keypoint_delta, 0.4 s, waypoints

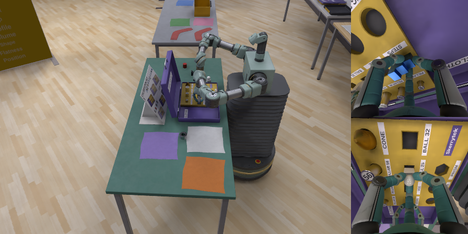R 154 1268 1843, 0 100 0, 84 0 -54, 17, tips 0 -17 146, 15 8 146, -14 8 146. L 141 1302 1675, 1 100 2, -10 2 -100, 21, tips 0 15 146, 17 -11 146, -17 -10 146. Base. Camera 1354, -2 66 75, 100 4 0

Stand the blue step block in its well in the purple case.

R500500500513499492488499508t500513494i484489490m516490491 L500507500501500516498500486t501494498i479507489m521505490 B500500500
